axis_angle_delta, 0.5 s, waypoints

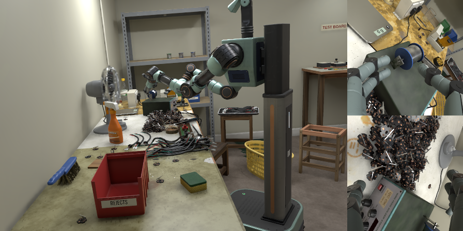R 612 -56 132, 28 59 -75, 31 69 66, 126, tips 0 -75 145, 12 74 146, -12 74 146. L 777 -14 196, 61 -57 -55, -29 -80 52, 44, tips 0 29 144, 12 -32 146, -12 -32 147. Base. Camera -591 1623 502, 57 -79 -23, -82 -57 -7

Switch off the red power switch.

right position: -6.0 -2.0 6.4; rotation: 0.79 -0.61 -0.07 5.3; thumb: 0.0 0.0 0.0; index: 0.0 0.0 0.0; middle: 0.0 0.0 0.0
left position: -4.5 1.5 5.4; rotation: -0.60 0.68 -0.42 3.4; gripper: 4.9; thumb: 0.0 0.5 0.2; index: 0.0 -0.1 0.0; middle: 0.0 -0.1 0.0
base: 0.0 0.0 0.0
